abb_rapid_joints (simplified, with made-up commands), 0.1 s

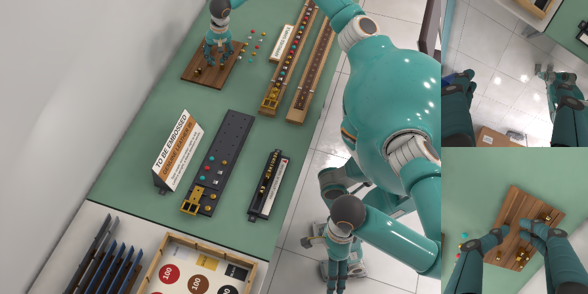R joints 135 90 -114 99 105 -73 27, 524 -382 88, 4 -2 -100, 100 6 4, 15, tips 0 -16 145, 12 15 146, -12 15 146. L joints -22 95 79 109 -72 115 -66, 330 480 235, 0 0 -100, 0 -100 0, 126, tips 0 75 145, 12 -74 147, -12 -74 147. Torso joints 368. Base. Camera 634 978 1394, -5 -60 -80, -100 9 0
T_ROB_R: MoveAbsJ [134.7,89.9,-114.0,98.6,105.4,-73.0,27.2], v10, fine, tool0;
T_ROB_R: g_MoveTo 14.6;
T_ROB_R: Set_thumb [0.0,-16.3,145.1];
T_ROB_R: Set_index [11.5,15.5,146.4];
T_ROB_R: Set_middle [-11.5,15.5,146.5];
T_ROB_L: MoveAbsJ [-21.6,95.3,78.8,108.6,-71.9,115.2,-66.2], v10, fine, tool0;
T_ROB_L: g_MoveTo 126.1;
T_ROB_L: Set_thumb [0.0,75.1,145.4];
T_ROB_L: Set_index [11.5,-74.1,146.5];
T_ROB_L: Set_middle [-11.5,-74.1,146.5];
Set_torso [367.7];
Set_base [0.0,0.0,0.0];

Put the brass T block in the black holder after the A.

T_ROB_R: MoveAbsJ [131.9,91.3,-114.8,89.4,107.1,-72.5,15.6], v400, fine, tool0;
T_ROB_R: g_MoveTo 14.8;
T_ROB_R: Set_thumb [0.0,-15.8,145.1];
T_ROB_R: Set_index [11.5,14.9,146.7];
T_ROB_R: Set_middle [-11.5,14.7,146.1];
T_ROB_L: MoveAbsJ [-21.7,95.3,78.7,108.6,-72.0,115.1,-66.3], v10, fine, tool0;
Set_base [0.0,-0.1,0.0];
